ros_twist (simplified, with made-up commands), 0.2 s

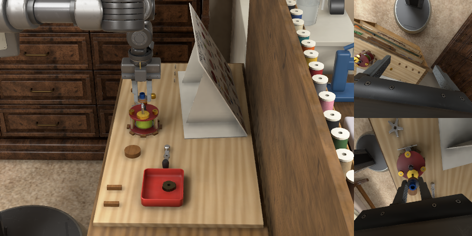R 466 -239 1003, 0 0 -100, 97 -23 0, 28. L 307 77 1149, 0 0 -100, 0 100 0, 110. Base. Camera 243 -1721 1912, 18 82 -55, 98 -22 -1

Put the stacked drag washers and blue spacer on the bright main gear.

right_twist: {linear: {x: 0.001, y: -0.001, z: -0.026}, angular: {x: 0.00, y: 0.00, z: 0.00}}
right_gripper: {position: 0.020}
left_twist: {linear: {x: 0.000, y: 0.000, z: 0.000}, angular: {x: 0.00, y: 0.00, z: 0.00}}
left_gripper: {position: 0.110}
cmd_vel: {linear: {x: 0.000, y: 0.000}, angular: {z: 0.00}}
